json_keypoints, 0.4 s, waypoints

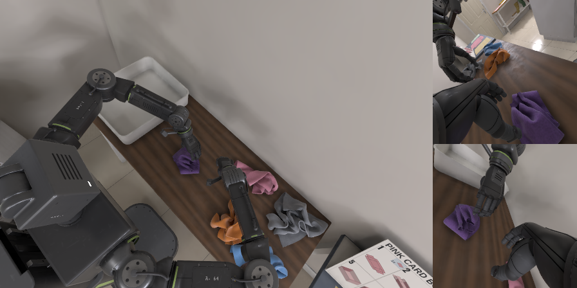R 500 -129 947, -1 0 -100, 65 76 0, 44, tips 12 11 104, 18 68 105, 3 68 105, -11 68 102, -23 70 92. L 471 34 907, 0 9 -100, 7 99 9, 62, tips 13 -2 104, 18 -77 105, 3 -77 105, -10 -77 102, -23 -78 91. Base. Camera 180 -265 1828, 40 24 -89, 69 -71 13
{"right": {"points": [500.5, -128.5, 1066.6, 478.8, -153.0, 946.8, 520.8, -104.2, 946.5], "thumb": [12.0, 11.1, 104.5], "index": [18.1, 67.9, 105.5], "middle": [2.9, 68.3, 105.3], "ring": [-10.9, 68.3, 102.3], "little": [-23.5, 69.6, 91.7]}, "left": {"points": [470.8, 23.8, 1026.9, 474.0, 74.9, 910.9, 468.4, -6.4, 903.8], "thumb": [12.7, -2.3, 104.4], "index": [17.6, -76.7, 105.1], "middle": [2.9, -76.6, 105.0], "ring": [-10.4, -77.0, 102.3], "little": [-23.2, -78.1, 90.6]}, "base": [0.0, 0.0, 0.000]}

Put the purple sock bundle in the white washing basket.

{"right": {"points": [500.5, -128.5, 1066.6, 478.7, -153.1, 946.8, 520.8, -104.2, 946.5], "thumb": [12.2, 10.9, 104.5], "index": [18.1, 67.2, 105.5], "middle": [3.0, 68.5, 105.4], "ring": [-10.9, 68.5, 102.3], "little": [-23.4, 69.8, 91.7]}, "left": {"points": [469.4, 46.8, 1021.9, 473.4, 95.2, 903.0, 465.9, 4.0, 900.9], "thumb": [12.6, 3.7, 104.4], "index": [17.7, -82.7, 105.2], "middle": [2.9, -82.6, 105.0], "ring": [-10.4, -83.0, 102.4], "little": [-22.8, -82.5, 89.1]}, "base": [-0.2, -0.1, 0.000]}
